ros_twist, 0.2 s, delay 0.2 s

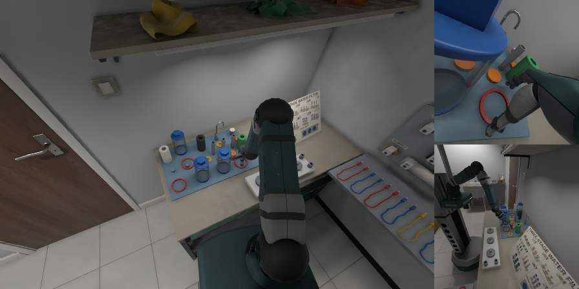R 597 -94 50, 0 0 -100, 98 -20 0, 96, tips 15 -10 124, 24 103 125, 6 104 125. Base. Head -10 49. Camera 17 159 893, 65 -11 -75, -17 -98 0

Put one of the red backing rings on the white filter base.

twist: {linear: {x: -0.002, y: 0.005, z: -0.002}, angular: {x: 0.00, y: 0.00, z: 0.00}}
gripper: {position: 0.096}
thumb: {thumb_x: 0.000, thumb_y: 0.000, thumb_z: 0.000}
index: {index_x: 0.000, index_y: 0.000, index_z: 0.000}
middle: {middle_x: 0.000, middle_y: 0.000, middle_z: 0.000}
cmd_vel: {linear: {x: 0.000, y: 0.000}, angular: {z: 0.00}}
head: {pan: 0.00, tilt: 0.00}
